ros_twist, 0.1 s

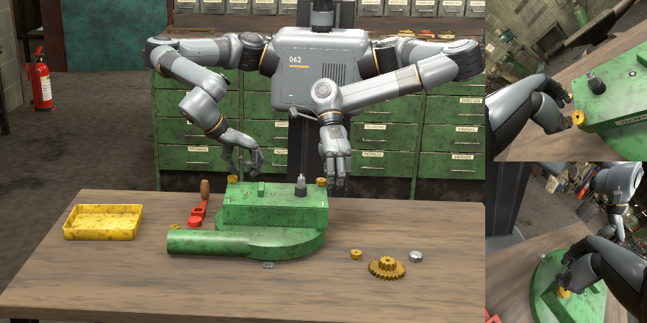R 514 -150 141, -2 6 -100, -44 90 6, 23, tips 23 32 122, 26 71 124, 6 71 125, -13 40 67. L 524 75 142, 7 2 -100, -93 -37 -7, 25, tips 12 -29 122, 26 -71 124, 6 -71 125, -13 -40 67. Base. Camera 1935 137 763, -91 -18 -38, -20 98 0

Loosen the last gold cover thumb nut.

right_twist: {linear: {x: 0.037, y: -0.017, z: -0.004}, angular: {x: 0.00, y: 0.00, z: 0.00}}
right_gripper: {position: 0.027}
right_thumb: {thumb_x: -0.015, thumb_y: -0.019, thumb_z: 0.002}
right_index: {index_x: 0.000, index_y: 0.000, index_z: 0.000}
right_middle: {middle_x: 0.000, middle_y: 0.000, middle_z: 0.000}
right_ring: {ring_x: 0.000, ring_y: 0.000, ring_z: 0.000}
left_twist: {linear: {x: -0.016, y: -0.038, z: 0.005}, angular: {x: 0.00, y: 0.00, z: 0.00}}
left_gripper: {position: 0.032}
left_thumb: {thumb_x: 0.003, thumb_y: 0.020, thumb_z: -0.001}
left_index: {index_x: 0.000, index_y: 0.000, index_z: 0.000}
left_middle: {middle_x: 0.000, middle_y: 0.000, middle_z: 0.000}
left_ring: {ring_x: 0.000, ring_y: 0.000, ring_z: 0.000}
cmd_vel: {linear: {x: 0.000, y: 0.000}, angular: {z: 0.00}}
